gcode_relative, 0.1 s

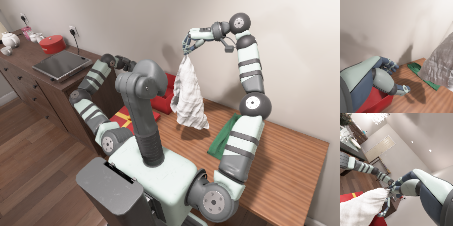R 412 103 472, -22 52 -82, -41 71 57, 0, tips 11 38 105, 18 42 105, 4 42 106, -10 38 103. L 451 336 254, -23 -83 -50, -96 26 0, 53, tips 13 -6 104, 18 -72 105, 4 -72 105, -10 -72 102. Base. Camera -204 -329 863, 54 50 -67, 59 -80 -11

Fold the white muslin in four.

T1 G91 G1 X0.0 Y0.0 Z0.0 A0.0 B0.0 C0.0 S0.4
T2 G91 G1 X0.0 Y0.0 Z0.0 A0.0 B0.0 C0.0 S53.1
